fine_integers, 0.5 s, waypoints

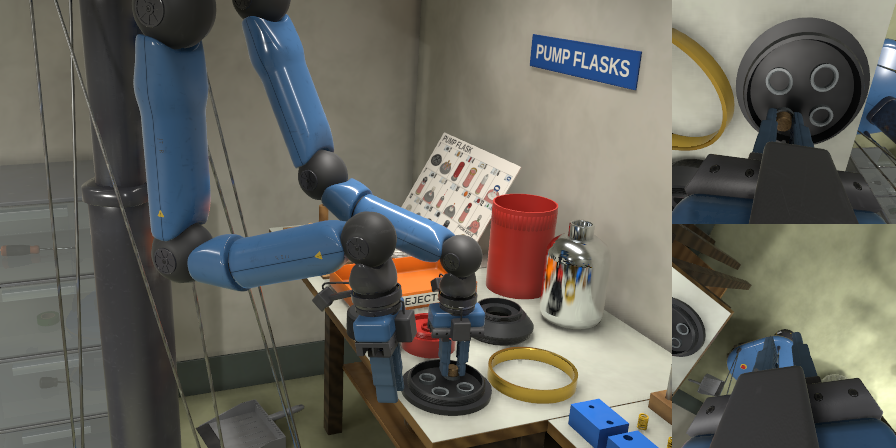R 410 -304 165, 17 -3 -98, -15 -99 0, 24. L 494 23 24, 0 0 -100, -97 -26 0, 21. Base. Camera 499 -1236 735, -17 93 -33, 98 19 2
41032,-30400,16507,31066,-2275,2744,2359,49376,2292,2444,-24934,19101,-13,2089,0,0,0

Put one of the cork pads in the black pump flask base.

41025,-30429,16480,31066,-2275,2734,2359,49441,2349,2276,-24933,19098,-22,3589,8,7,-1
